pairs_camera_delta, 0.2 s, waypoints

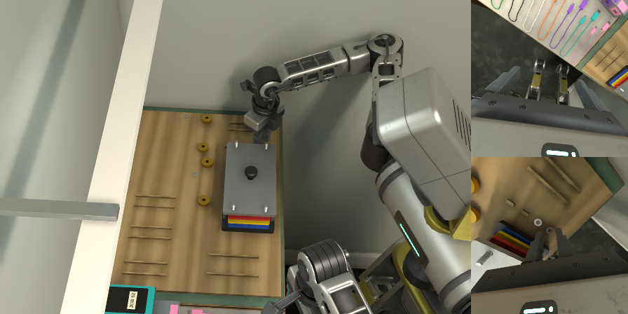R 70 -45 1661, -3 64 76, 67 -56 50, 25. L 123 295 1104, -4 64 76, -31 -73 60, 110. Base. Camera 2103, 4 -65 -76

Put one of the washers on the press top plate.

R: position x=+0 y=+12 z=+14 rotation rx=-0.1 ry=+0.3 rz=+0.3 | L: position x=+0 y=-1 z=+0 | base forward=+0 left=+0 turn_left=+0.0
